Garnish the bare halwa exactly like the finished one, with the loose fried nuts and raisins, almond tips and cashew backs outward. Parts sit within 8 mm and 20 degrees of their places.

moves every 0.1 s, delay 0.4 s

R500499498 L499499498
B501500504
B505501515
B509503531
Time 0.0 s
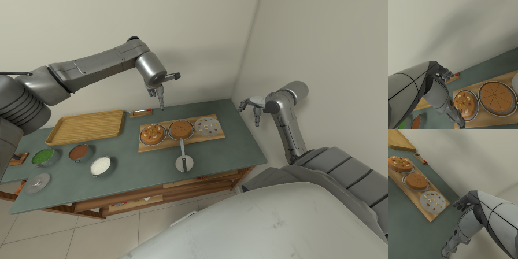C551 R569620366500600500456500590104t509490633i525612635m507613635r489613631e604626282 L457603381500600500544500410103t509510633i525388635m507387635r489387631e401544301

B514504545
B518505558
B521506567
R499499499 B522507573
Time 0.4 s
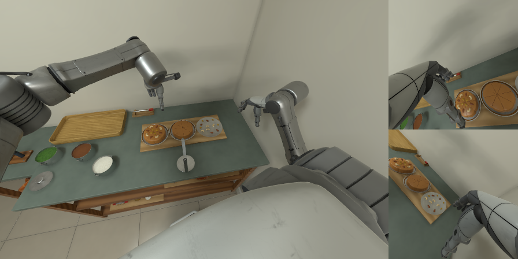C551 R568620367500600500456500590104t509490633i525612635m507613635r489613631e603626283 L456602381499600500544500410103t509510633i525388635m507387635r489387631e399544302

B522507574
B522507574
L501498497 B520506569
B518505561
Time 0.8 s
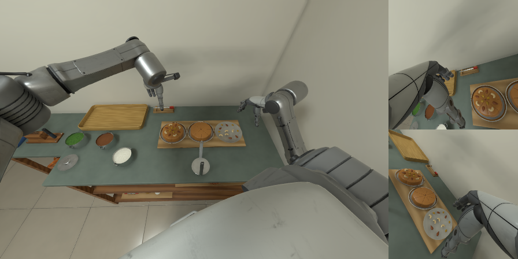C551 R569620366500600500456500590104t509490633i525612635m507613635r489613631e604626282 L456603381500600500544500410103t509510633i525388635m507387635r489387631e400544301

B515504549
B511503535
B506502519
hold
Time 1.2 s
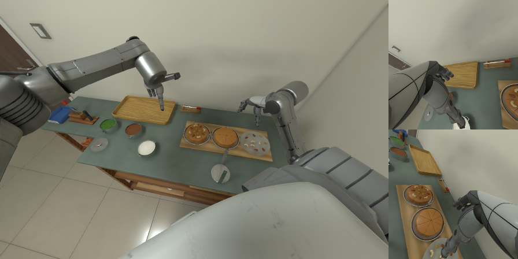C551 R569620366500600500456500590104t509490633i525612635m507613635r489613631e605626282 L457603381500600500544500410103t509510633i525388635m507387635r489387631e401544301

hold
hold
hold
hold
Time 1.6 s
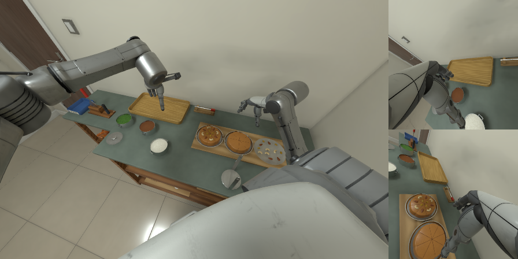C551 R570620366500600500456501590104t509490633i525612635m507613635r489613631e605626281 L458603380500600500544500410103t509510633i525388635m507387635r489387631e402544301

hold
hold
hold
hold
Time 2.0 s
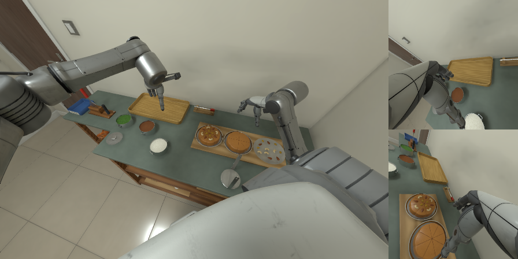C551 R569620366500600500456500590104t509490633i525612635m507613635r489613631e604626282 L457603381500600500544500410103t509510633i525388635m507387635r489387631e401544301

hold
hold
R499504499e499505502 L499504498e502506501
R499512498e500513502 L499512498e502515501
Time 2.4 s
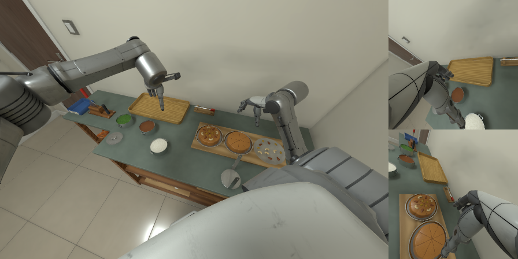C551 R569620366500600500456500590104t509490633i525612635m507613635r489613631e604626282 L457603381500600500544500410103t509510633i525388635m507387635r489387631e401544301

R500520498e500521501 L499521498e502522501
R500524499e499524500 L500525499e502525501
R500525499e498523499 L500525499e502525501
R499522498e499521500 L500522498e502524501
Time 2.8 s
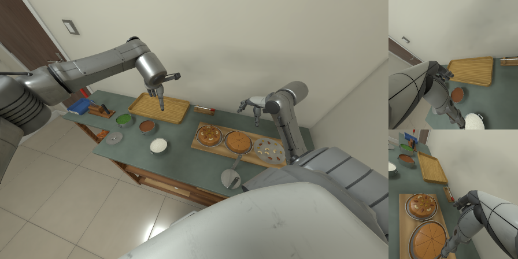C551 R569620366500600500456500590104t509490633i525612635m507613635r489613631e604626282 L457603381500600500544500410103t509510633i525388635m507387635r489387631e401544301

R499515498e500519504 L499515498e501520501
R499506498e501512506 L499506498
R500500499
hold
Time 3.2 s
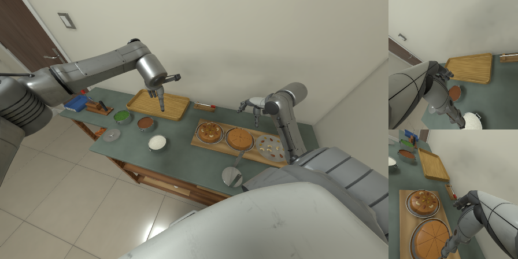C551 R569622366500600500456500590104t509490633i525612635m507613635r489613631e604626281 L457605381500600500544500410103t509510633i525388635m507387635r489387631e401545301

hold
hold
hold
Ri499500500m500493500r500498500
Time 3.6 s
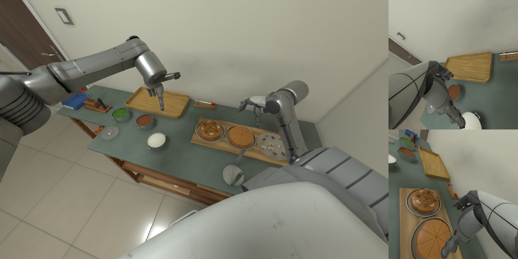C551 R569620366500600500456500590104t509490633i525612635m507613635r489613631e604625282 L457602381500600500544500410103t509510633i525388635m507387635r489387631e401544301

Ri496500500m499472494r499479500
Ri493500500m499446474r499445485
Ri493500499m500446451r500438458
Rr501457444
Ri498502499m501490478r502486458
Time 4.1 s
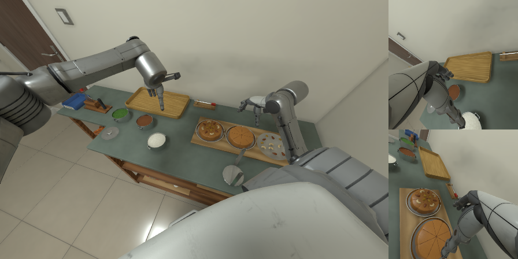C551 R569620366500600500456500590100t509490633i523612635m506601634r488607632e604626282 L457603381500600500544500410103t509510633i525388635m507387635r489387631e401544301

hold
Rm500499494r501500494
R501499498500499500500t501504501i499500500
R508501495500495500500t501507501i500496500
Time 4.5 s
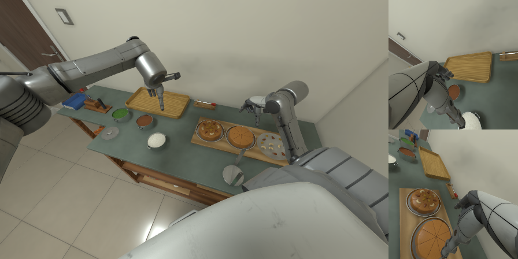C551 R569620366500600500456500590072t509490633i517608635m506548587r489543577e604626282 L457603381500600500544500410103t509510633i525388635m507387635r489387631e401544301

R517504491501490500500t502509500i500493500
R528507486501485500500t501510500i500491500
R535510483500483500500t502510500i500491500
R540513482500482500500t502510497i500490497e518489475 L500499498
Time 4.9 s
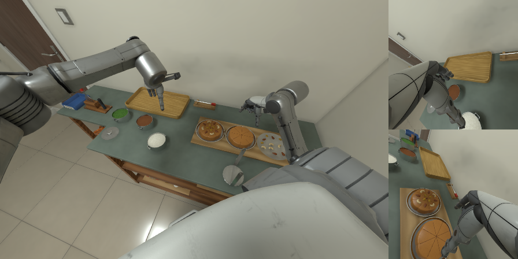C551 R570620366500600500454500589067t509494634i516608636m506547581r490543571e605625281 L457603381500600500544500410103t509510633i525388635m507387635r489387631e401544301

R542514482500481500500t502510493i500489493e516490477
R543515481500481500500t503510490i500490490
R542515481500482500500t502510491i500491491
R542516481500482500500t502510495i501491495
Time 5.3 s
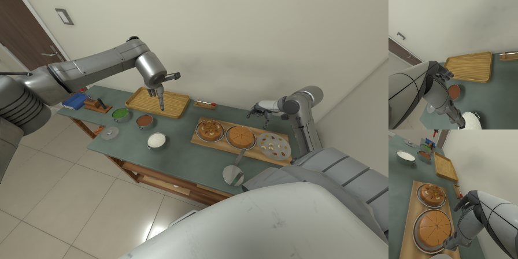C551 R581624361500600500437500578050t511505634i516597636m506547581r490543571e611622273 L457603381500600500544500410103t509510633i525388635m507387635r489387631e401544301

R542517481500482500500t502509498i501490498
R542518481500481500500i501490500e518480490
R541518482500482500500e521475492
R536516484500484499500t500503500i500495500e517478496
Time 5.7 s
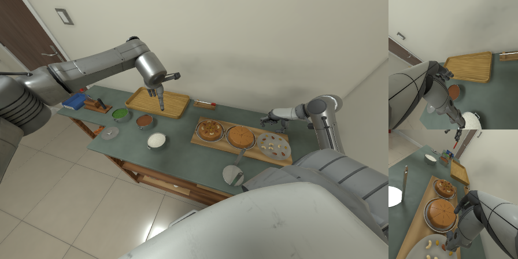C551 R601632352499600501417499555027t515520623i517581624m506547581r490543571e619616261 L457603381500600500544500410103t509510633i525388635m507387635r489387631e400544301

R529513486500487499500t501504500i501495500e514480499
R516507491500492500500e510486501
Rt501504500
R500499499t501505500
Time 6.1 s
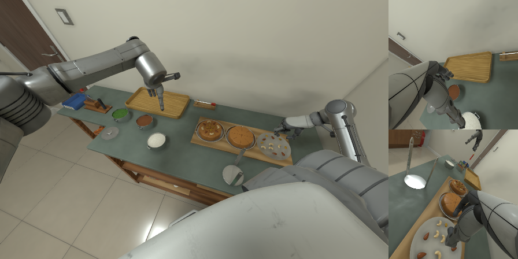C551 R618640345499600501405498532016t516526622i518572624m506546580r490543571e626608257 L457603381500600500544500410103t509510633i525388635m507387635r489387631e400544301

R500498499500500499500t500504499i500495498m500501499
R500501499500499499500t500501500i499500500m500501500
R500510498500496500500t500501500
R500519498500492500500
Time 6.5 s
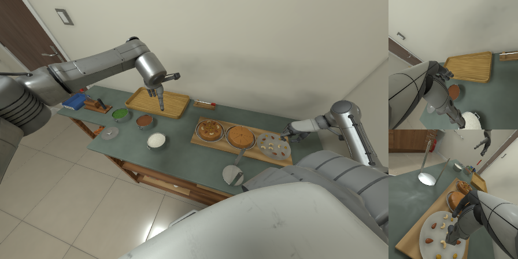C551 R622642343498600500403498526009t517532622i519568624m506546580r490543571e628604257 L457603381500600500544500410103t509510633i525388635m507387635r489387631e400544301

R502525498500488500500
R504526498500486500500e503495513
R508524495500485500500e508488512
R512521493500486500500e507488511
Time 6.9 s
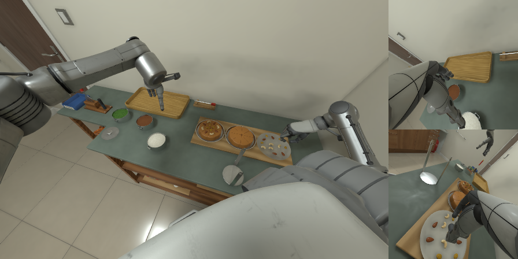C551 R622646343499600500402499520008t517534622i518568624m506547580r490543571e628605258 L457603381500600500544500410103t509510633i525388635m507387635r489387631e400544302

R514514492501487500500
R514507492501489500500e505490509
R509502494500494499500e505490506
hold
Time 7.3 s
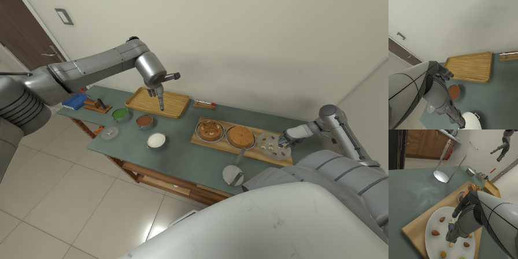C551 R626657341498600499400498499007t517534622i518568624m506547580r490543571e630601262 L457603381500600500544500410103t509510633i525388635m507387635r489387631e400544301

hold
R499499499500500500500
hold
R500500498
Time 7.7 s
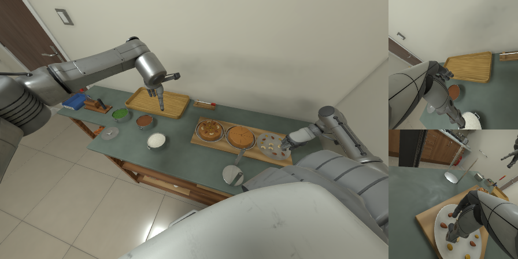C551 R630659339498600500401498489007t517534622i518568624m506547580r490543571e632598264 L456603381500600500544500410103t509510633i525388635m507387635r489387631e400544301

R500509496
R500519494
R500523494
R500522496
R499517498
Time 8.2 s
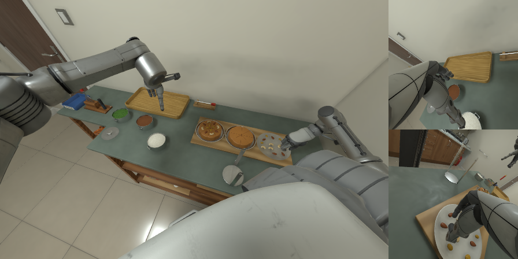C551 R630660339498600500401498489007t517534622i518568624m506547580r490543571e631599264 L457603381500600500544500410103t509510633i525388635m507387635r489387631e400544301

R499512499
R499505499
R500502498
Ri500500501
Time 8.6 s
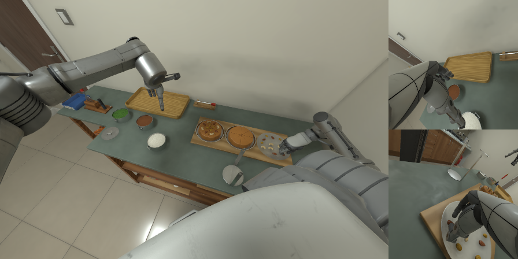C551 R630668338498600500401498489007t517534622i518568624m506547580r490543571e629602264 L457603381500600500544500410103t509510633i525388635m507387635r489387631e400544301

hold
Rt500499501i500501501
hold
R500500499
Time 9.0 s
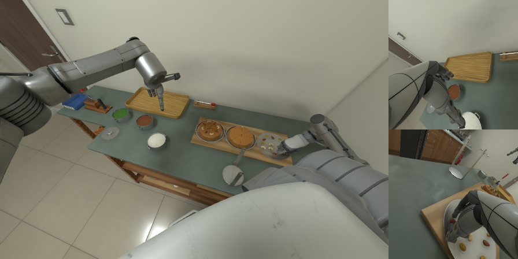C551 R630671338498600500401498489007t517534622i518567623m506547580r490543571e629603265 L457603381500600500544500410103t509510633i525388635m507387635r489387631e401544302

Rt500502501i500498501
Rt501504501i500496501
R500500498t501505500
R500500498t501505500i500496500
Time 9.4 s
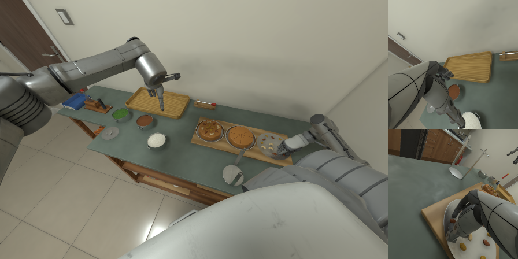C551 R630671338498600500401498489006t517534622i519567623m506547580r490543571e629603265 L457603381500600500544500410103t509510633i525388635m507387635r489387631e401544302

Rt500501500i499500500
Rt500503499i500497499m500500499
Rt500506498i501494498m500500496r500500497
Rt500505498
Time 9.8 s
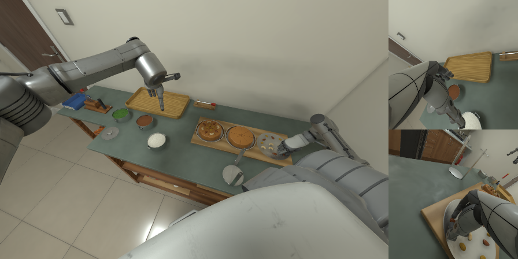C551 R630671338498600500401498489001t518538623i519564624m506547580r490543571e629603265 L457603381500600500544500410103t509510633i525388635m507387635r489387631e401544301

R499498499t500506498m500500497r500500497
R499495498t500506498m500500497r500500497
R500489498t500506498m500500497r500500497
R500481499t500505498m500500497r500500497
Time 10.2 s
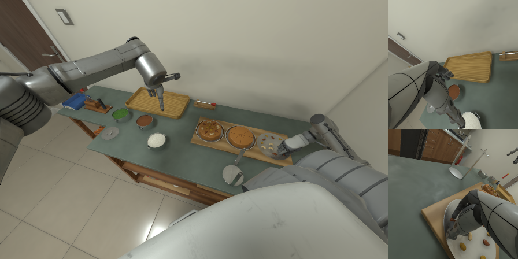C551 R630671338498600500401498489000t518539622i519563623m507547577r490543569e629603265 L457603381500600500544500410103t509510633i525388635m507387635r489387631e400544301

R499480499t500505498m500500497r500500497
hold
Rt500505498m500500497r500501497
R500499499
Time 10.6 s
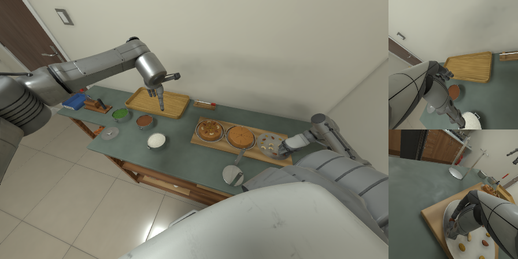C551 R630668338499600500401498489000t518540622i519563623m507547574r490543566e630601263 L457603381500600500544500410103t509510633i525388635m507387635r489387631e400544301

Rt500505498m500501497
Rt500505498r499502499
hold
R499497498
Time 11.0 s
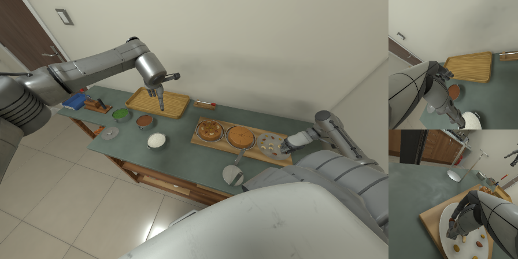C551 R630665338499600500401498489000t518540622i519563623m507547570r490544562e631601263 L457603381500600500544500410103t509510633i525388635m507387635r489387631e400544301

hold
hold
hold
R495487501500497500500
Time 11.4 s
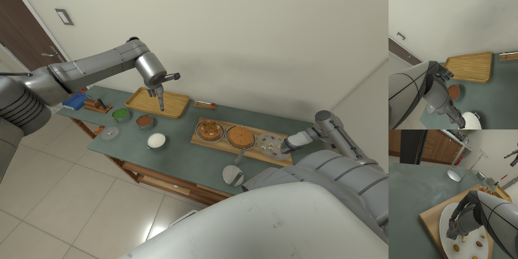C551 R630664338498600500401498489000t518540622i519563623m507548568r489546561e631600263 L457603381500600500544500410103t509510633i525388635m507387635r489387631e400544301

R488476505500493500500e509484508
R476475513501490500500e511479516
R465482519500489500500
R459490523500489500500
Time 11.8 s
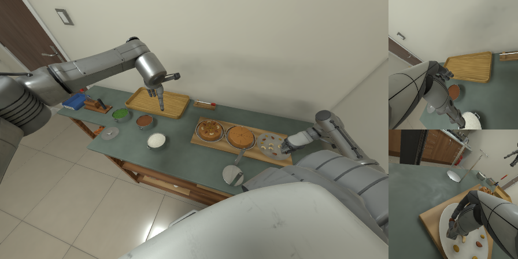C551 R629664337498600499401498489000t518540622i519563623m507548568r489546561e631600263 L457603381500600500544500410103t509510633i525388635m507387635r489387631e400544301

R457496524500489500500
R457498524500489500500
R457498523500489500500
R457498523501489500500
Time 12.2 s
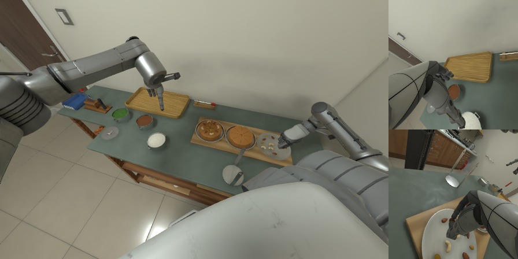C551 R619655344499600500403499475000t518540622i519563623m507548568r489546561e633594271 L456603381500600500544500410103t509510633i525388635m507387635r489387631e400544302

R456499524501488500500e485500540
R456499524501488500500e485495542
R457498524500489501500e481499541
R457499524500489501500
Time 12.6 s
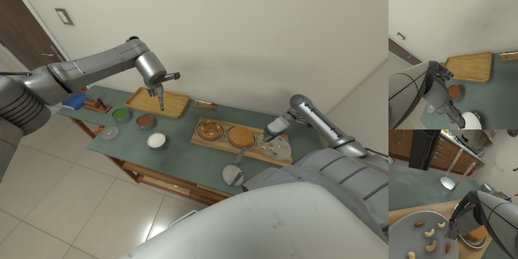C551 R601655355500600499409499460000t518540622i519563623m507548568r489546561e628597285 L457603381500600500544500410103t509510633i525388635m507387635r489387631e400544301

R457500523501489500500
R459503522501489500500e473501539
R464507519501489500500t500505498r500501499e474498536
R475512513501491500500t500505498e477502526
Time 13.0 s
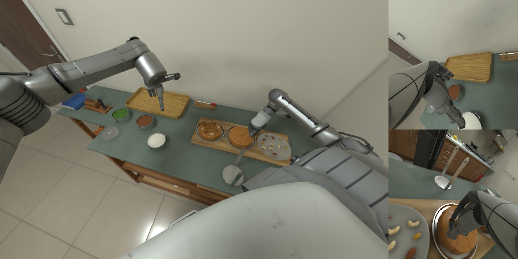C551 R584655366500600499417499445000t518540622i519563623m507548568r489546561e621597302 L457603381500600500544500410103t509510633i525388635m507387635r489387631e400544301

R485514507501493500500t500505498
R493512502501496501500t500505498
R498507500t500504498i501496498
Rt500501500i500499500
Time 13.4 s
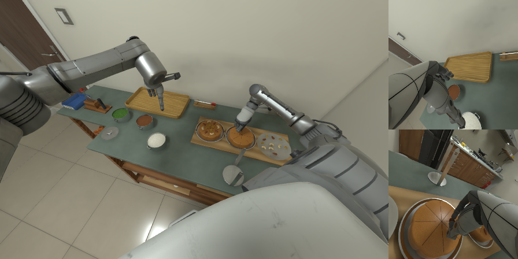C551 R568657375501600499427500432000t518540622i519563623m507548568r489547560e612597315 L457603381500600500544500410103t509510633i525388635m507387635r489387631e401544301

Rt500499500i500501500
hold
R499500499t500499500i500501500
Rt500498500i500501500
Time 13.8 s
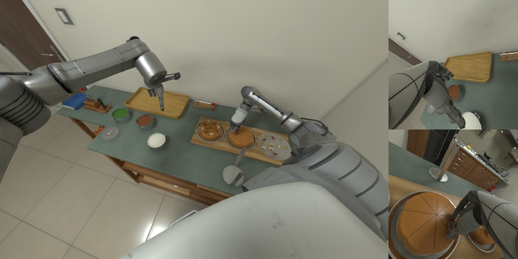C551 R565662377500600500430500428000t518539622i519563623m507548568r489547560e609599317 L457603381500600500544500410103t509510633i525388635m507387635r489387631e401544301

Rt500497500i500503500
hold
R500497498i500501500m500499503r500499503
R500492498m500499506r500497506
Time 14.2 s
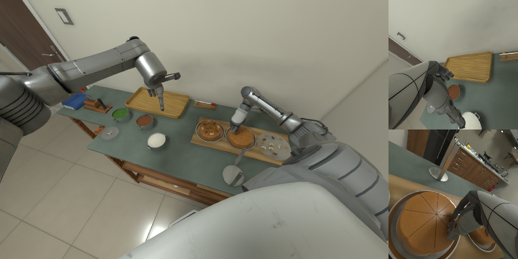C551 R565662377500600500430500429002t518538622i519564623m507548568r489547560e609599317 L457603381500600500544500410103t509510633i525388635m507387635r489387631e401544301

R500487498m500500506r501497507
R500489499m500500507r500498507
R500494499m500500506r500500505
Rm500500502r500500504
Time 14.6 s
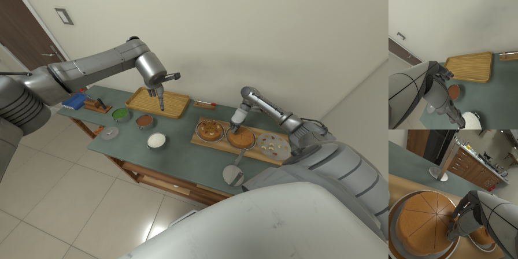C551 R565662377500600500430500429005t517536622i519566623m507548569r489546561e609599317 L457603381500600500544500410103t509510633i525388635m507387635r489387631e401544301

Rm500500502
R501498498t499498500i499502500m500500502
R510492497500504500500
R521486496500508500500
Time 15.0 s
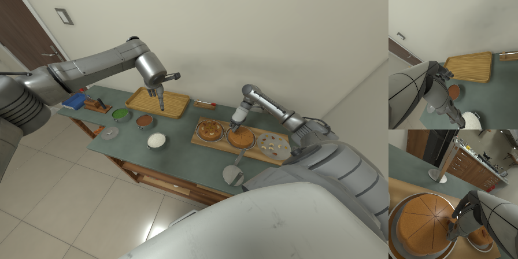C551 R565659377500600500430500429005t517536622i519566623m507547578r489544570e610598317 L457603381500600500544500410103t509510633i525388635m507387635r489387631e401544301

R535488494500512500500
R545493493500514500500
R551497492499515500500
R554498493500515500500
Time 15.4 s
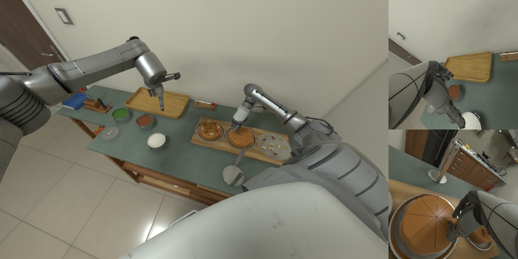C551 R570656376500600500426500433007t517534622i518568624m507547580r489543571e614596314 L457603381500600500544500410103t509510633i525388635m507387635r489387631e401544301

R554499493500514500500
R554499492500514500500
R554499492500514500500
R553499492500514500500
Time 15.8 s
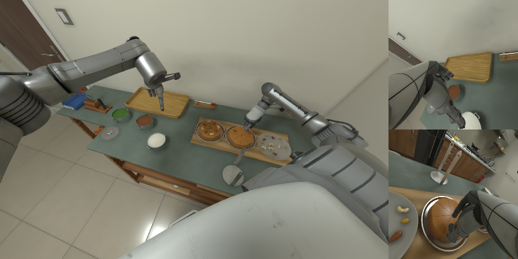C551 R590655373499600500414499449008t517534622i518568624m507547580r489543571e623591305 L457603381500600500544500410103t509510633i525388635m507387635r489387631e400544301

R547501492500515500500
R540503493500515500500
R529506495500513499500
R518508497500510499500
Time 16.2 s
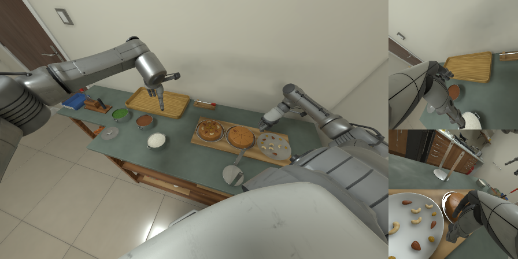C551 R612655370498600500405498468008t517534622i518568624m507547580r489543571e629587298 L457603381500600500544500410103t509510633i525388635m507387635r489387631e400544301

R508506498500506499500
hold
hold
R499498498
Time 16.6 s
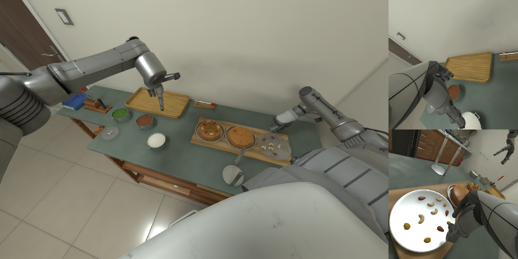C551 R625657369498600500401498485008t517534622i518568624m507547580r489543571e630586295 L457603381500600500544500410103t509510633i525388635m507387635r489387631e400544301

hold
hold
R499509496
R500520493
R500525494
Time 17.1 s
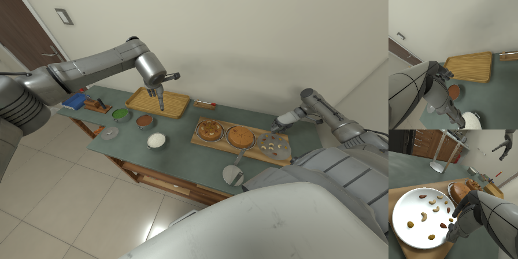C551 R626658368499600500401499489008t517534622i518568624m507547580r489543571e630587294 L457603381500600500544500410103t509510633i525388635m507387635r489387631e400544301

R500522496500501500500
R499517498
R499510499
R499504498
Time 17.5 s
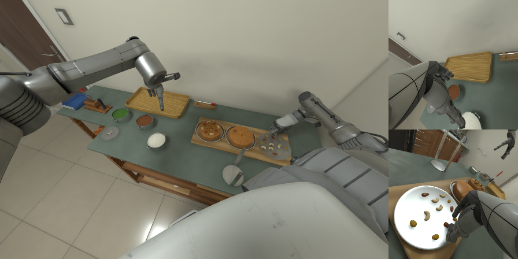C551 R626665367498600500401498488008t517534622i518568624m507547580r489543571e628591294 L457603381500600500544500410103t509510633i525388635m507387635r489387631e400544301

hold
R500499498
Rt500502500i500499500
Rt501505500i501496500
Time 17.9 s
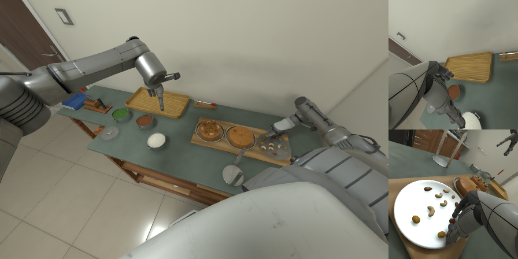C551 R626671367498600499401498489008t517534622i518568623m507547580r489543571e626593295 L457603381500600500544500410103t509510633i525388635m507387635r489387631e400544301

hold
Rt501505500i500496500
Rt501505500i500496500
Rt500501500i499500500
Rt500503499i500497499m500500499r500500499
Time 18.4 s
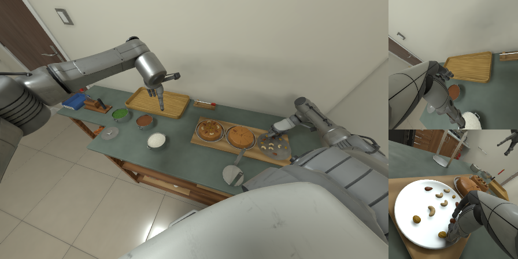C551 R626671367498600499401498489004t517537622i519566623m507547580r489543571e626593296 L457603381500600500544500410103t509510633i525388635m507387635r489387631e400544301

Rt500505497i501495497m500500496r500500497
Rt500505498
R499495499t500506498i501494498m500500497r500500497
R499491498t500505499m500500497r500500497
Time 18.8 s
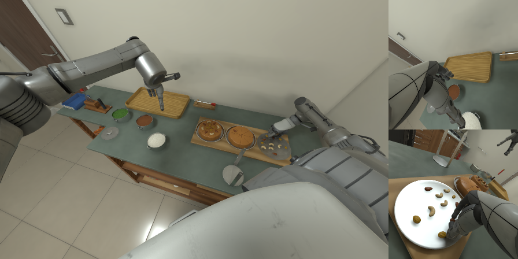C551 R626671367498600499401498489001t518539623i518565624m507547580r489543571e627593296 L457603381500600500544500410103t509510633i525388635m507387635r489387631e400544301

R500484498t500505498m500500497r500500497
R500480498t500506498m500500497r500500497
R499484499t500506498m500500497r500501497
hold
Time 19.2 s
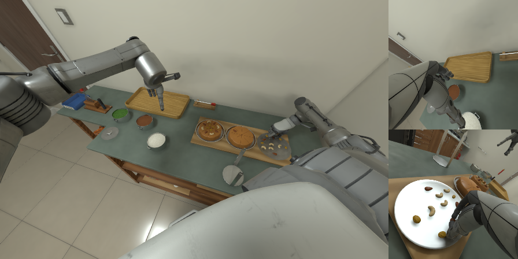C551 R626670367498600499401498489000t518540622i519563623m507547575r489544568e627593295 L457603381500600500544500410103t509510633i525388635m507387635r489387631e400544301

R499498499t500506498m500500497r500501497
hold
R499496499500501500500
R494486500501506500500t500506498m500501498r500501499
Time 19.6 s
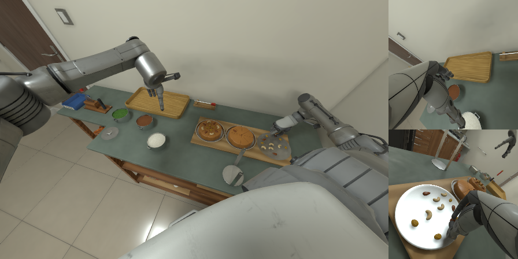C551 R626664367499600500401499489000t518540622i519563623m507547571r489544564e629590294 L457603381500600500544500410103t509510633i525388635m507387635r489387631e400544301

R487476501501513500500e511490485
R474476503500518500500
R461482507500521500500
R451490510500523500500
